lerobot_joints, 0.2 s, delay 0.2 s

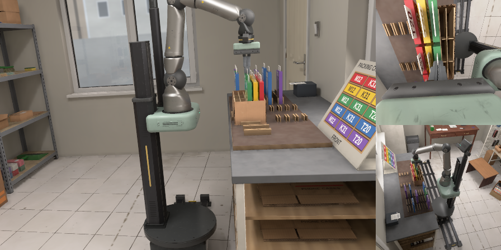R joints 11 2 -15 113 0 66 63, 393 -169 1089, 0 0 -100, -100 -1 0, 1. Torso joints 497. Base. Camera 317 -1680 1251, -13 96 -25, 99 12 -7
{"j1.pos": 11.2, "j2.pos": 1.6, "j3.pos": -14.6, "j4.pos": 112.7, "j5.pos": 0.3, "j6.pos": 65.9, "j7.pos": 63.4, "grip.pos": 1, "t1.pos": 497.1, "forward.pos": 0.0, "left.pos": 0.0, "turn_left.pos": 0.0}

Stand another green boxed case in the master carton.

{"j1.pos": 11.3, "j2.pos": 2.7, "j3.pos": -14.7, "j4.pos": 115.0, "j5.pos": 0.6, "j6.pos": 62.5, "j7.pos": 63.0, "grip.pos": 0, "t1.pos": 497.1, "forward.pos": 0.0, "left.pos": -0.2, "turn_left.pos": 0.0}
